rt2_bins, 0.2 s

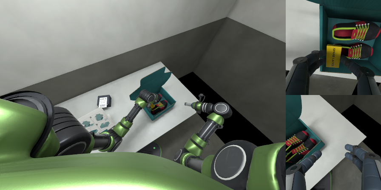R 478 -308 1036, 53 3 -85, 7 -100 1, 59, tips 0 -39 145, 12 37 147, -12 37 146. L 458 -2 945, -1 1 -100, 70 -72 -1, 30, tips 0 24 145, 12 -24 146, -12 -23 146. Base. Camera 99 11 1723, 49 9 -86, 18 -98 0

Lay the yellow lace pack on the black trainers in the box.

0 128 128 128 128 128 128 135 128 128 128 128 128 128 128 128 128 161 108 127 128 128 128 224 128 128 128 128 128 128 128 128 128 128 128 128
